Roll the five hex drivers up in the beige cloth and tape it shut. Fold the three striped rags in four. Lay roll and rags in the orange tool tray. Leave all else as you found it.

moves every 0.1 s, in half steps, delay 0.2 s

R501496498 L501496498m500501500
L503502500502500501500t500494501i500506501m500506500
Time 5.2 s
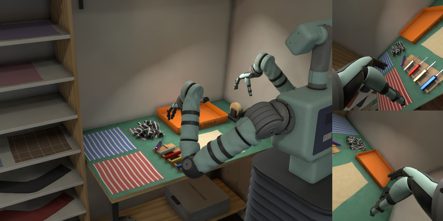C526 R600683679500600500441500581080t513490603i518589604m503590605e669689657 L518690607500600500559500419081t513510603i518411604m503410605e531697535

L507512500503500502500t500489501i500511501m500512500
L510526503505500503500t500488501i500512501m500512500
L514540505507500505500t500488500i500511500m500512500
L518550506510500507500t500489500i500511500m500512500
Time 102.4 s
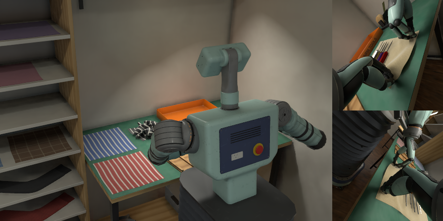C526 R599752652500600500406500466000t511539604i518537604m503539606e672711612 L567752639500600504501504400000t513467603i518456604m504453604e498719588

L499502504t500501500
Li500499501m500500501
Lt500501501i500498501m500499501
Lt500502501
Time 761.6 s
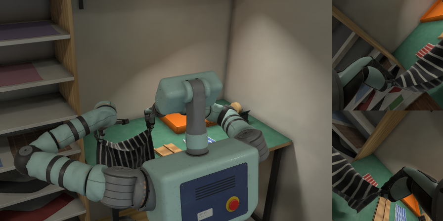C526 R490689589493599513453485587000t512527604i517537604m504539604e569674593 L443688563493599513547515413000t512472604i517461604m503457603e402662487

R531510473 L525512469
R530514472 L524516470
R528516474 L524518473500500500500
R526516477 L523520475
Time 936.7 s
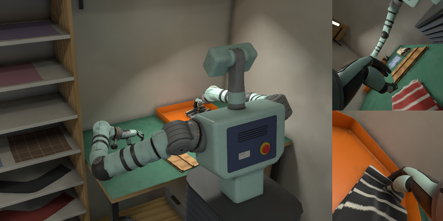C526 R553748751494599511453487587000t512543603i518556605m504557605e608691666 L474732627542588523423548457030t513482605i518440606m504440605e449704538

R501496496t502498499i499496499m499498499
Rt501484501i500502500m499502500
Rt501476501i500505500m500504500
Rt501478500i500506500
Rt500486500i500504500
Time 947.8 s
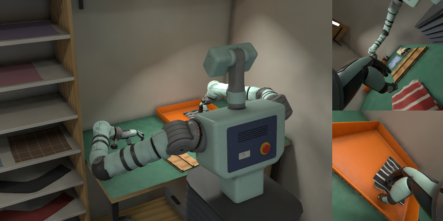C526 R560739723510598482454521586032t513518604i517566605m503561605e628683669 L474732627541588523423548457030t513482605i518440606m504440605e449704538

R502470497i500497500
hold
hold
hold
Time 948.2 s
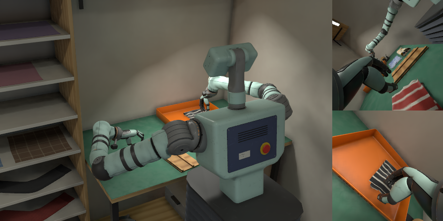C526 R561732723510598482454521586030t513518604i518561605m503561605e629680669 L474732627542588523423548457030t513482605i518440606m504440605e449704538

R500496493502494501500t500498500i500502500m500501500
R502496487502486501500
R502496480503478502500t500499500
R502498472505472503500
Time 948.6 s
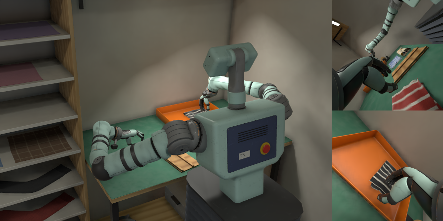C526 R561732722510598483449520584032t513517604i518562605m503562605e631680669 L474732627542588523423548457030t513482605i518440606m504440605e449704538

R502496470505468503500
R505496469504464505500
R503498468504464505500
R503498468504466505500
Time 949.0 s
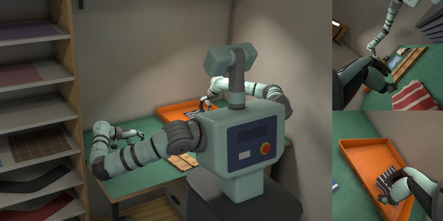C526 R561732717511599489433516572033t513517604i518562605m503562605e635681668 L474732627542588523423548457030t513482605i518440606m504440605e449704538

R503496468503466507500
R503496468503464507500
R503498468503464507500
R502498470503466507500
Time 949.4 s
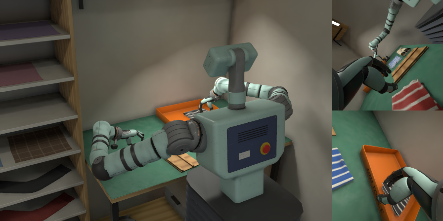C526 R561732709509599495413510549033t513517604i518562605m503562605e642683665 L474732627542588523423548457030t513482605i518440606m504440605e449704538

R505500469501466506500
R505502469501464506500
R502504470501464506500
R502506470499466504500
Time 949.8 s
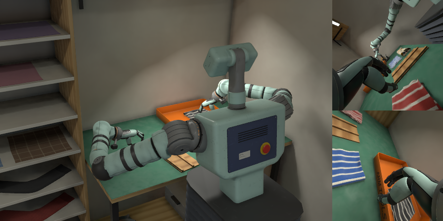C526 R562733703505600499403505524033t513517604i518562605m503562605e646685663 L474732627542588523423548457030t513482605i518440606m504440605e449704538

R502508470499464504500
R502506470500464507500
R504504471500466507500
R505506469499466504500
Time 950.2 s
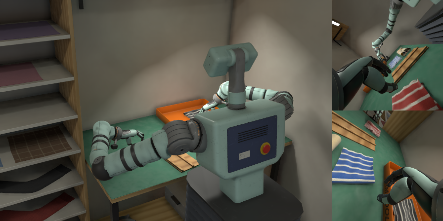C526 R562734697501600500400501500033t513517604i518562605m503562605e647687662 L474732627541588523423548457030t513482605i518440606m504440605e449704538

R504506471499464504500
R502506470497464505500
R502506470497464505500
R504506471497466505500
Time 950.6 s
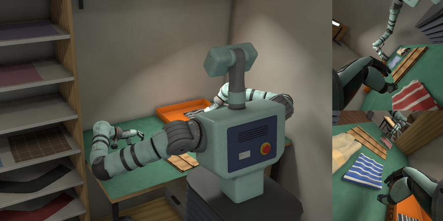C526 R562736690497600499405496470033t513517604i518562605m503562605e647691661 L474732627541588523423547457030t513482605i518440606m504440605e449704538

R504506471497466505500
R502508472498468503500
R502512477498474503500
R501516481499482502500
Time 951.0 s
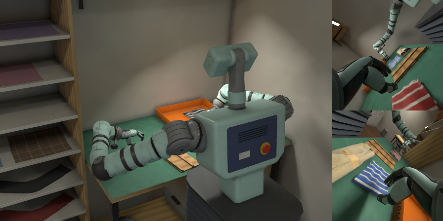C526 R563739684494600496416492446033t513517604i518562605m503562605e644694661 L474732627541588523423547457030t513482605i518440606m504440605e449704538

R502520487500492500500
R503522490500498500500
R503518492
R501512496
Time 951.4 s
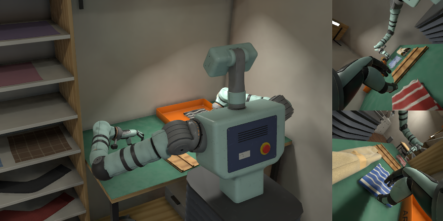C526 R563743681493600495421491439033t513517604i518562605m503562605e643697660 L474732627541588523423547457030t513482605i518440606m504440605e449704538

hold
hold
hold
R503502500500498500500
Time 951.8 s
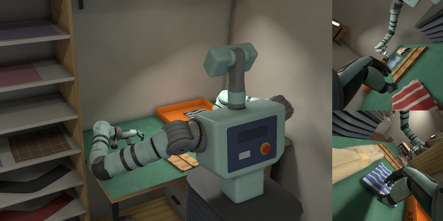C526 R563745680493600495421491439033t513517604i518562605m503562605e643698660 L474732627541588523423547457030t513482605i518440606m504440605e449704538

R503510500500496500500
R500514500500496500500
R499516502500496500500
R502514501
R503510500500498500500
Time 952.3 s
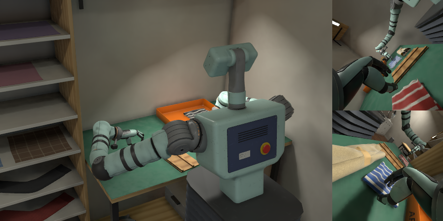C526 R563748681493600494423491437033t513517604i518562605m503562605e641699660 L474732627541588523423547457030t513482605i518440606m504440605e449704538

R501508498
R500504497
R501500498
hold
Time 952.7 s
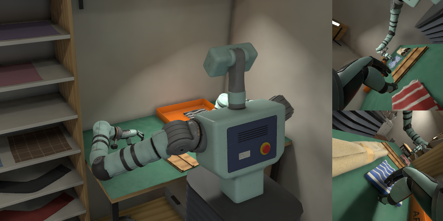C526 R563751681493600494423491436033t513517604i518562605m503562605e641700659 L474732627541588523423547457030t513482605i518440606m504440605e449704538

R501498498
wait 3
R501498498
R501500498
R501502498
R501504498
hold
hold
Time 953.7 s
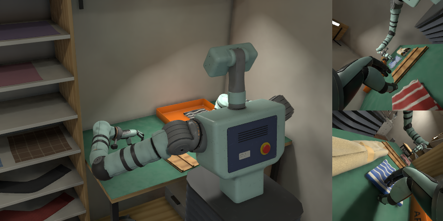C526 R563751681493600494423491436033t513517604i518562605m503562605e640701659 L474732627541588523423548457030t513482605i518440606m504440605e449704538

Rt500500501
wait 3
R501504498503500500500
R501506498505500496500
R501506498503500495500
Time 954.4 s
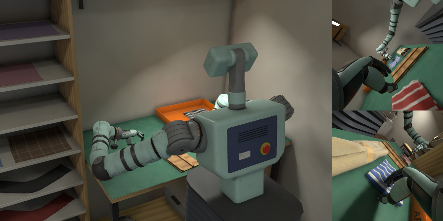C526 R563751681494600495423492436033t513517605i518562605m503562605e640700660 L474732627541588523423548457030t513482605i518440606m504440605e449704538

R501504498502500497500
R501504498
R501504498501500498500
Rt499499499
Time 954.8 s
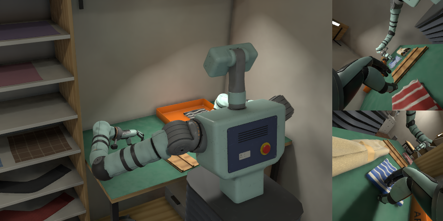C526 R562752681497600498423497436032t513517605i518562605m503562605e640700660 L474732627542588523423548457030t513482605i518440606m504440605e449704538

hold
Rt500504500i500498501m500498501
Ri500496500m500496500
R500504497t500505500i500496500m500496500
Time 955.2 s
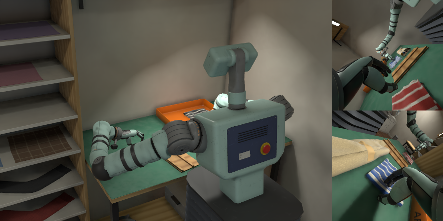C526 R562752681498600498423497436032t512517604i518562605m503561605e640700660 L474732627541588523423548457030t513482605i518440606m504440605e449704538

R500504497t500505500i500495500m500495500
R500502497t500505500i500495500m500496500
R500502497i500495500m500496500
R500504497t500503499i500498499m500499500
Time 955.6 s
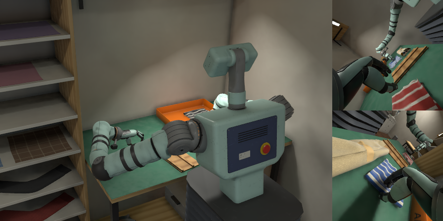C526 R562752680497600498423497436023t513522605i518558605m503558605e640700660 L474732627542588523423548457030t513482605i518440606m504440605e449704538

R501504496t501509497i500493498m500497499
R501502496t501514495i499490497m500495498
Rt501514496i499490498
hold
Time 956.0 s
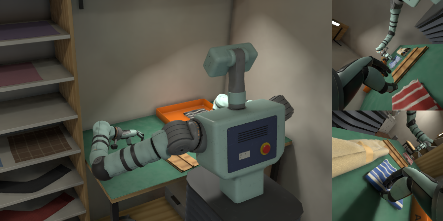C526 R561752680498600498423497436013t513529603i518553604m503554604e640700660 L474732627542588523423548457030t513482605i518440606m504440605e449704538

Rt500505498m500498500
Rt500502500i500498500m500499501
Rt500499500i500499500
R501498498t500501500i500498500
Rt500508497i500494498m500497499
R502500501t501511496i500492497m500496499
hold
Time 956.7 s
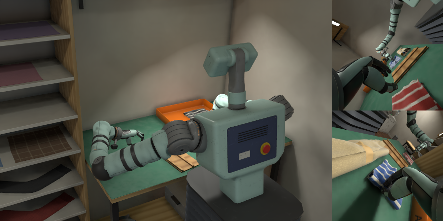C526 R561752679498600498423497436001t514535602i517548604m503550604e640700660 L474732627541588523423548457030t513482605i518440606m504440605e449704538

Rt501511496i500492497m500497499
R501498498i500491497m501497499
Rm501496499
hold
Rt500512495
Ri499490496
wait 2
R500494497
R500488497503500500500
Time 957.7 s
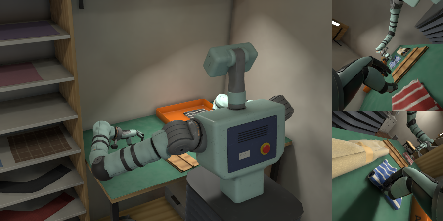C526 R561752680498600498423497436000t514536602i518548604m504548604e640700660 L474732627541588523423548457030t513482605i518440606m504440605e449704538

R498484496
R496480492501500498500m500496498
R496476492
R494474491501500498500
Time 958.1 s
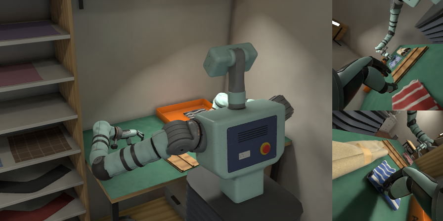C526 R561749679498600499423498436000t514536602i518548604m504548604e640699660 L474732627541588523423548457030t513482605i518440606m504440605e449704538

R493472490
R490472490
R488472489
R490472490
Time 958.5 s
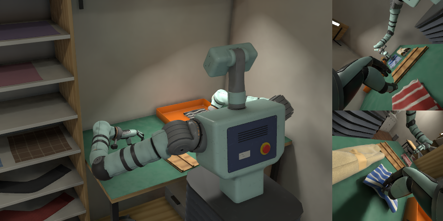C526 R558743677500600500423500436000t514536602i518548604m504548604e640696662 L474732627541588523423548457030t513482605i518440606m504440605e449704538

R493474490
R494480491
hold
hold
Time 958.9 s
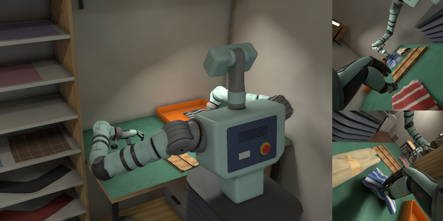C526 R556739675500600500423500436000t514536602i518548604m504548604e639694663 L474732627542588523423548457030t513482605i518440606m504440605e449704538

R501496498
hold
hold
R501498498
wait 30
R498492496
R492484494501500498500
R485476490
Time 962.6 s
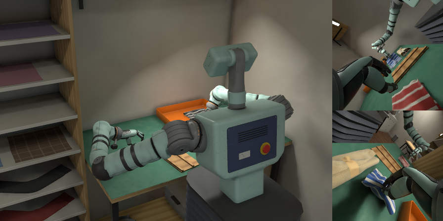C526 R556738675500600500423500436000t514536602i518548604m504548604e639693663 L474732627541588523423548457030t513482605i518440606m504440605e449704538

R480470486501502498500
R479466485502502497500
R479464485
R479462488501500498500
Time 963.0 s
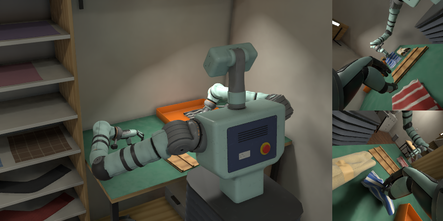C526 R552733673501600501423502437000t514536602i518548604m504548604e636690665 L474732627541588523423548457030t513482605i518440606m504440605e449704538

R481460489502504497500
R483458490502508497500
R486458492501510498500
R489458495501514498500
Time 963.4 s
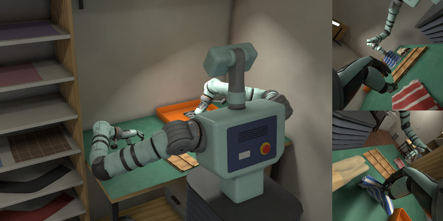C526 R548725671504600503421505438000t514536602i518548604m504548604e632686667 L474732627542588523423548457030t513482605i518440606m504440605e449704538

R492462497502516497500
R495470504502520497500
R496476509501524498500
R497480510500528500500
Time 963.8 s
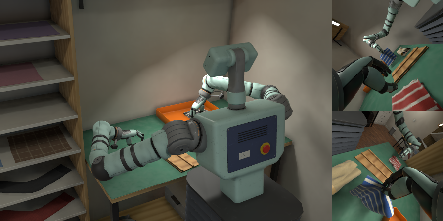C526 R545717670506600503415507448000t514536602i518548604m504548604e631680669 L474732627542588523423548457030t513482605i518440606m504440605e449704538

R497484510500528500500
R498486513501528498500
R498486513503528500500
R498484513502528501500
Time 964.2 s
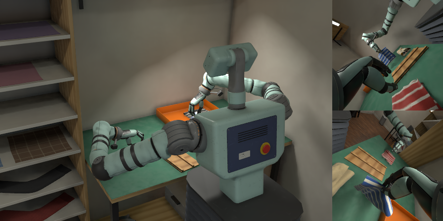C526 R544714673508600502406508467000t514536602i518548604m504548604e633677669 L474732627542588523423548457030t513482605i518440606m504440605e449704538

R498486513500528500500
R498486513501528498500
R498486513501528498500
R498484513500528500500
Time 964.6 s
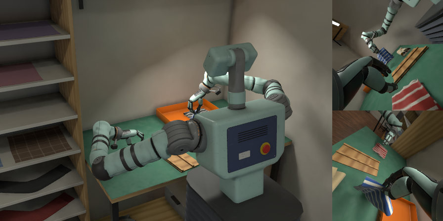C526 R543711676509600501402509485000t514536602i518548604m504548604e633675669 L474732627542588523423548457030t513482605i518440606m504440605e449704538

R499484512500528500500
R498486513501530498500
R498490516501530498500
R497490518500528500500
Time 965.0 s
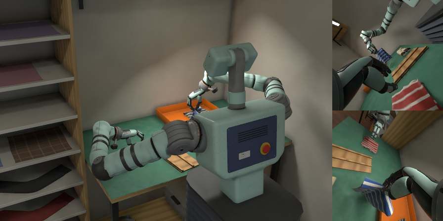C526 R542708680510599499401510510000t513536602i518548604m504548604e633671670 L474732627542588523423548457030t513482605i518440606m504440605e449704538

R497492518500528500500
R497494518500528497500
R496494519501528498500
R496496519500528500500
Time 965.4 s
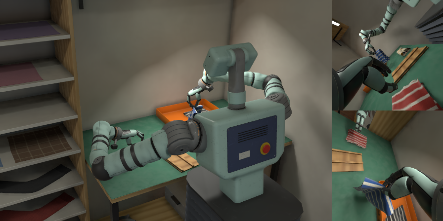C526 R542707684511599496406511532000t513536602i518548604m504548604e632668670 L474732627541588523423548457030t513482605i518440606m504440605e449704538

R496494519500528500500
R497494518501528498500
R497496518501528498500
R496494519500528500500
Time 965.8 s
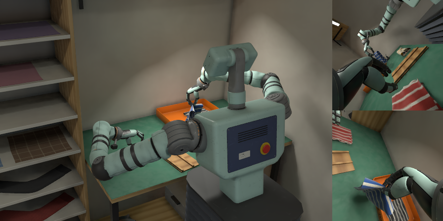C526 R540707688510599494415512551000t513536602i518548604m504548604e629667671 L474732627541588523423548457030t513482605i518440606m504440605e449704538

R496494519498528499500
R496494519500528500500
R496496519500528500500
R496494519500528500500
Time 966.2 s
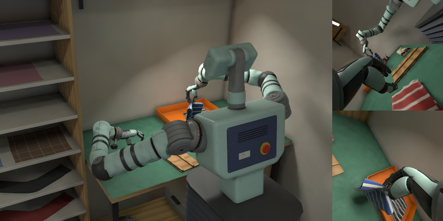C526 R539706693510599491428514568000t513536602i518548604m504548604e625665671 L474732627541588523423547457030t513482605i518440606m504440605e449704538

R496496519501524498500
R494498523498520499500
R492498526498516499500
R491502523500514500500
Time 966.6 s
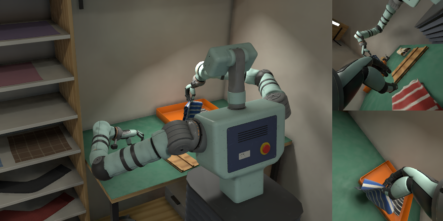C526 R538706698508599488443514581000t513536602i518548604m504548604e621663671 L474732627541588523423547457030t513482605i518440606m504440605e449704538

R492502521500512500500
R494500515500508500500
R497498510500506500500
R499498504
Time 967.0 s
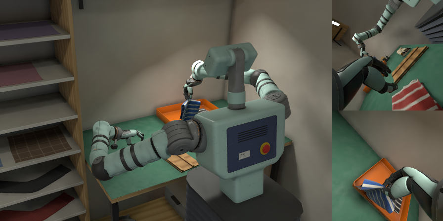C526 R535707703508599486452516586000t513536602i518548604m504548604e616664671 L474732627541588523423548457030t513482605i518440606m504440605e449704538

hold
R501496498
hold
hold
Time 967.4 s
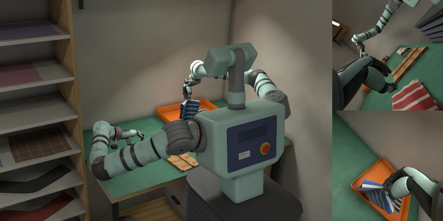C526 R535707704507599486453516587000t513536602i518548604m504548604e615664671 L474732627541588523423548457030t513482605i518440606m504440605e449704538

hold
hold
R500500503
R500502507
R496506512
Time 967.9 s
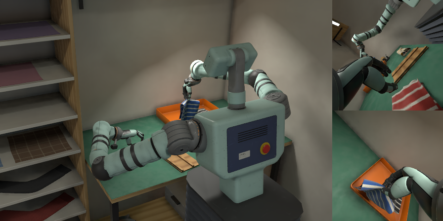C526 R535707704507599486453516587000t513536602i518548604m504548604e615664671 L474732627542588523423548457030t513482605i518440606m504440605e449704538

R495512514
R496518512
R500522507
R502526501503500500500
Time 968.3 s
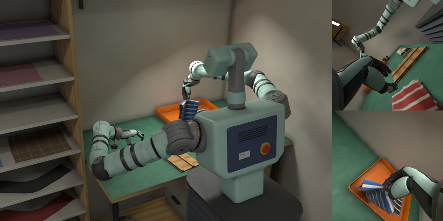C526 R534709707507599486453516587000t513536602i518548604m504548604e613665671 L474732627541588523423548457030t513482605i518440606m504440605e449704538

R502528497
R502528497
R502528497
R503524495
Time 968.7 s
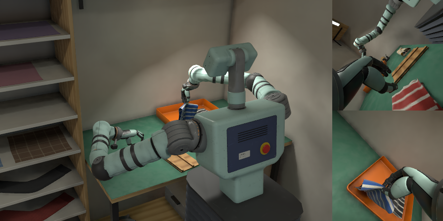C526 R533716708508599487453515587000t513536602i518548604m504548604e613670671 L474732627542588523423548457030t513482605i518440606m504440605e449704538

R505520496
R503518500
R502518501
R498516506
